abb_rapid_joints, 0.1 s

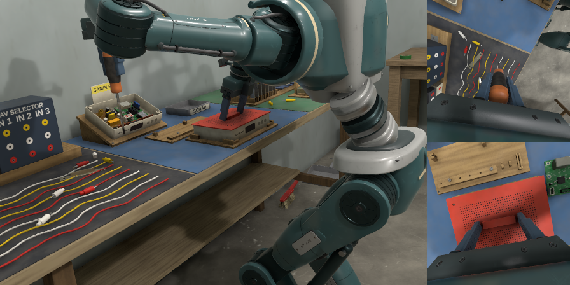R joints 102 16 -109 125 -108 78 -68, 351 -19 60, 33 0 -94, 1 -100 0, 79. L joints 119 70 -94 103 -74 110 -46, 397 365 255, -1 -1 -100, -99 -14 1, 29. Torso joints 290. Base. Camera -394 969 376, 61 -73 -31, -78 -62 -8
T_ROB_R: MoveAbsJ [101.8,15.9,-108.5,125.3,-108.2,77.9,-68.0], vmax, fine, tool0;
T_ROB_R: g_MoveTo 79.2;
T_ROB_L: MoveAbsJ [118.6,70.2,-93.9,103.1,-73.7,110.2,-46.4], vmax, fine, tool0;
T_ROB_L: g_MoveTo 28.8;
Set_torso [290.2];
Set_base [0.0,0.0,0.0];

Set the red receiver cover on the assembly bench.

T_ROB_R: g_MoveTo 72.2;
T_ROB_L: g_MoveTo 0.0;
